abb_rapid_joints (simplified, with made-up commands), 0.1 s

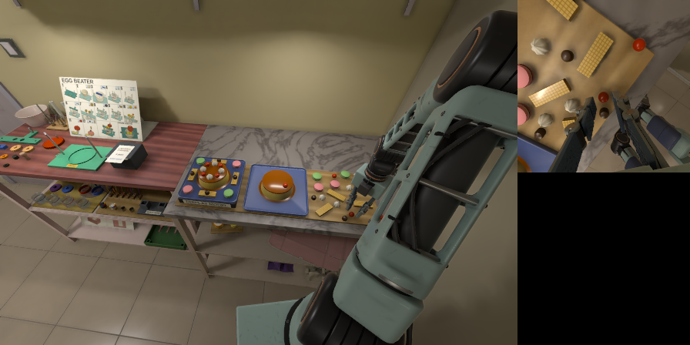R joints 43 34 8 113 -8 33 24, 388 -266 55, -1 1 -100, -81 -59 0, 30. Torso joints 378. Base. Camera -1 127 695, 69 -7 -72, -10 -99 0
MoveAbsJ [43.0,34.5,7.7,113.1,-7.8,33.4,24.0], v10, fine, tool0;
g_MoveTo 29.7;
Set_torso [378.1];
Set_base [0.0,0.0,0.0];

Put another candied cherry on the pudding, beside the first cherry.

MoveAbsJ [42.6,36.4,7.1,113.2,-8.1,31.3,24.3], v150, fine, tool0;
Set_base [0.1,0.1,0.0];
